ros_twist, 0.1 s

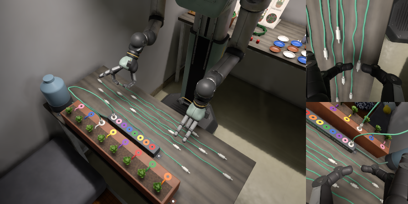R 531 -115 138, 72 9 -68, 49 -77 41, 17, tips 0 -18 129, 23 103 129, 0 17 130, -23 102 129. L 447 257 41, 19 -1 -98, -98 1 -19, 17, tips 0 18 129, 23 -101 130, 0 -16 131, -23 -101 130. Base. Camera 971 460 855, -49 -41 -76, -64 77 0

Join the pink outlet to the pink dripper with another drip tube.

right_twist: {linear: {x: -0.059, y: -0.037, z: -0.021}, angular: {x: -0.43, y: 0.46, z: 0.35}}
right_gripper: {position: 0.017}
right_thumb: {thumb_x: 0.000, thumb_y: 0.000, thumb_z: 0.000}
right_index: {index_x: 0.000, index_y: 0.000, index_z: 0.000}
right_middle: {middle_x: 0.000, middle_y: 0.000, middle_z: 0.000}
right_ring: {ring_x: 0.000, ring_y: 0.000, ring_z: 0.000}
left_twist: {linear: {x: 0.000, y: 0.000, z: 0.000}, angular: {x: 0.00, y: 0.00, z: 0.00}}
left_gripper: {position: 0.017}
left_thumb: {thumb_x: 0.000, thumb_y: 0.000, thumb_z: 0.000}
left_index: {index_x: 0.000, index_y: 0.000, index_z: 0.000}
left_middle: {middle_x: 0.000, middle_y: 0.000, middle_z: 0.000}
left_ring: {ring_x: 0.000, ring_y: 0.000, ring_z: 0.000}
cmd_vel: {linear: {x: 0.000, y: 0.000}, angular: {z: 0.00}}
